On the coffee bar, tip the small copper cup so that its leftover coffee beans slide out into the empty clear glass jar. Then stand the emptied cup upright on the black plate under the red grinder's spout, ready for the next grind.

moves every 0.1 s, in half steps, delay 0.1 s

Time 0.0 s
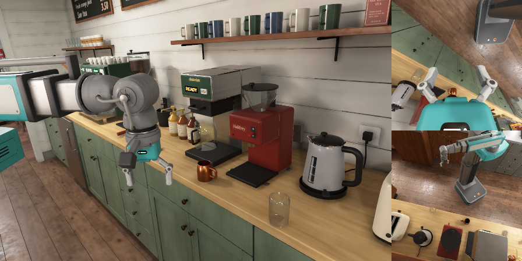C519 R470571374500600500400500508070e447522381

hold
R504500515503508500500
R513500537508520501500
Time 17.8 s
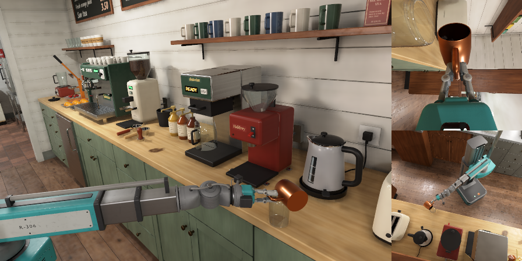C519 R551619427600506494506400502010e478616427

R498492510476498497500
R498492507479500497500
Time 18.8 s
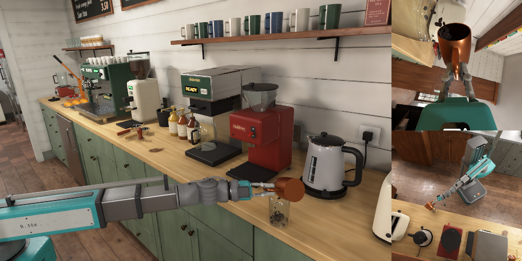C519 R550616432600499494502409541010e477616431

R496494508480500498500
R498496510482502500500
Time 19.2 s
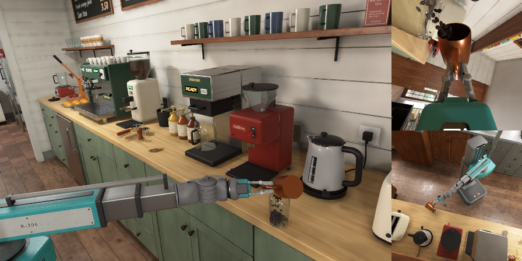C519 R550615433600498493502416554010e477616433

R498494513477502498500
R497494515473502499500
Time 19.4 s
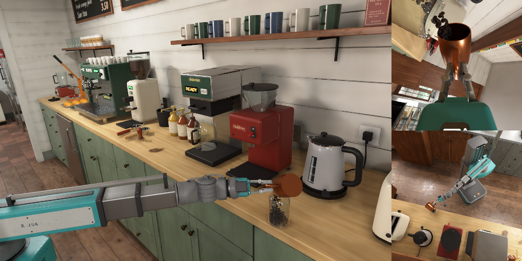C519 R549614435600497493502420560010e476616434

R497494515473504499500
R496494514473506499500
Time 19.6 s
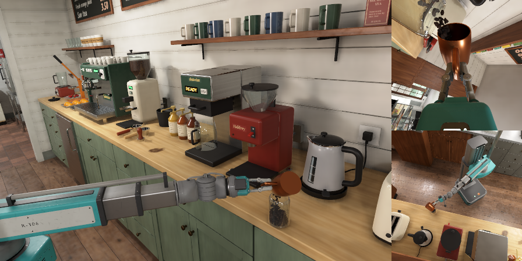C519 R549614436600496492502427568010e476616436

R497496515476506499500
R498498510487504500500
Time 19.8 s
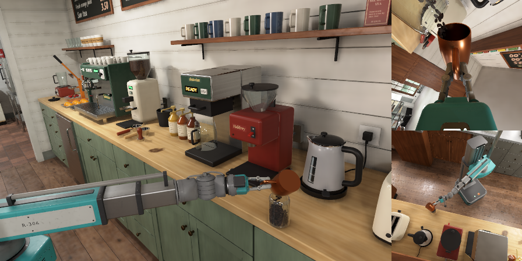C519 R549613438599495491504434575010e476616438

hold
hold
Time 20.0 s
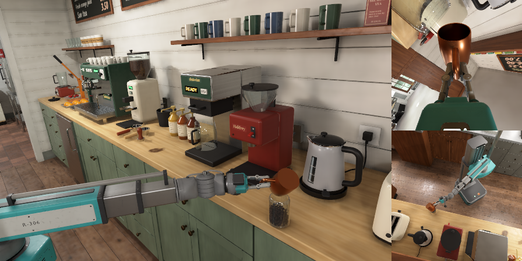C519 R549613439599495489505438579010e476616439

hold
hold
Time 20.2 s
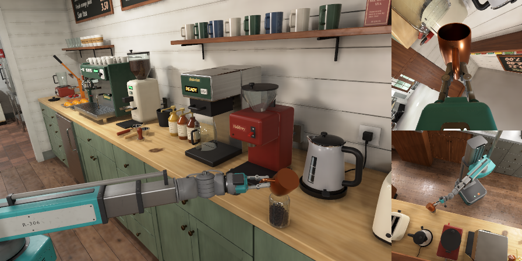C519 R549613439599495489505438579010e476616439

hold
hold
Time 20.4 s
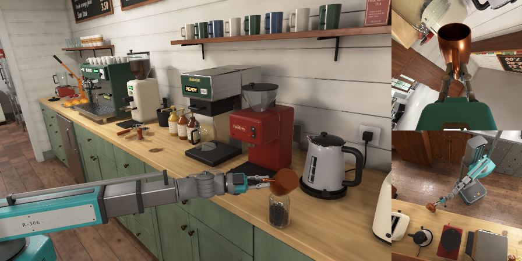C519 R549613439599495489505438578010e476616439

hold
R499500490513496500500
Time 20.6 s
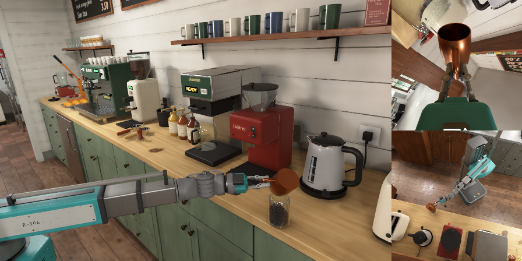C519 R549613439599495489505438578010e476616439

R502502480530492498500
R505504472546492498500
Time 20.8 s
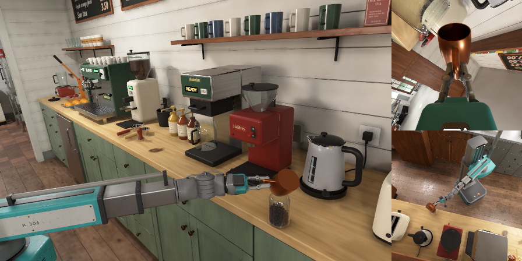C519 R549613438599495491503433574010e476616438

R507508471558494500500
R507510471562496502500
